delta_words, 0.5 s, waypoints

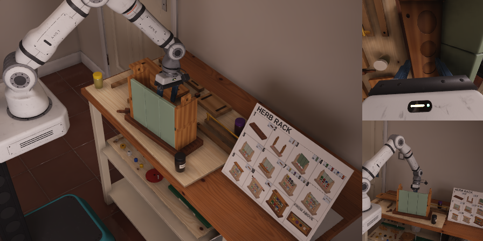R -59 1147 1478, -15 98 -15, -71 -22 -67, 66. Base. Camera 1310, 0 65 76, 100 0 0

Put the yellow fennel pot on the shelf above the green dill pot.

R left 34 up 99 away 114 tipnear 3 cw 11 tipright 5 B500500500
